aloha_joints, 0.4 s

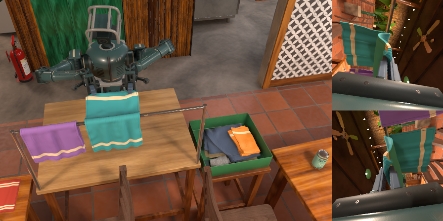R joints 113 32 -86 93 23 -53 -14, 646 -80 1237, 97 20 11, 11 0 -99, 12. L joints 135 27 -118 91 27 -46 10, 656 94 1236, 99 -13 10, -10 -1 99, 5. Torso joints 254. Base. Camera 1839 37 2242, -71 14 -69, 19 98 1
[2.358, 0.465, -2.067, 1.597, 0.475, -0.811, 0.176, 0.04, 1.964, 0.553, -1.508, 1.630, 0.404, -0.927, -0.241, 0.11, 0.254, 0.000, 0.000, 0.000]

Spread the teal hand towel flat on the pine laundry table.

[2.359, 0.464, -2.066, 1.594, 0.486, -0.808, 0.174, 0.00, 1.963, 0.553, -1.508, 1.630, 0.401, -0.928, -0.240, 0.11, 0.254, 0.000, 0.000, 0.000]
